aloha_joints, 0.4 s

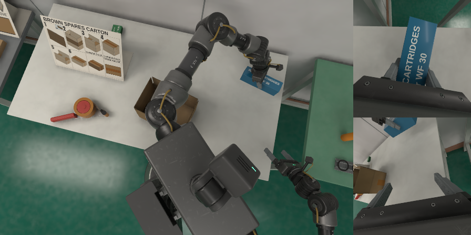R joints 51 49 -67 117 -44 -4 -82, 457 -108 160, 14 78 -61, 71 -51 -48, 110. L joints 93 32 -121 81 -36 11 -97, 637 217 126, 20 -37 -91, -87 -49 1, 55. Torso joints 790. Base. Camera 19 79 1271, 11 18 -98, 85 -53 0
[1.617, 0.567, -2.119, 1.422, -0.623, 0.184, -1.686, 0.50, 0.885, 0.847, -1.175, 2.036, -0.776, -0.073, -1.438, 1.00, 0.790, 0.000, 0.000, 0.000]

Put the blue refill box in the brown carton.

[1.653, 0.538, -2.115, 1.433, -0.647, 0.224, -1.718, 0.41, 0.890, 0.829, -1.143, 1.980, -0.806, -0.028, -1.147, 0.48, 0.790, 0.000, 0.000, 0.000]
